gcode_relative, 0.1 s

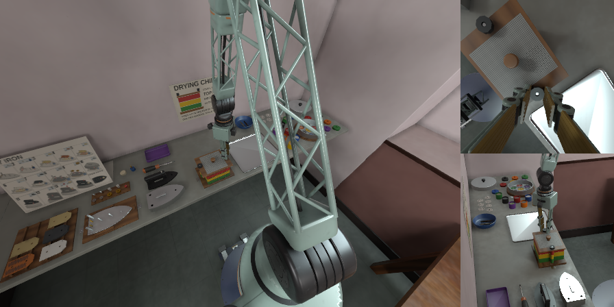R 602 -86 140, -1 -1 -100, 71 -70 0, 28. Base. Head -28 49. Camera 49 174 838, 58 -31 -75, -47 -88 0

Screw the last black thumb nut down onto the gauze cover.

G91 G1 X0.0 Y0.0 Z0.0 A-0.1 B-0.1 C-8.7 S20.0
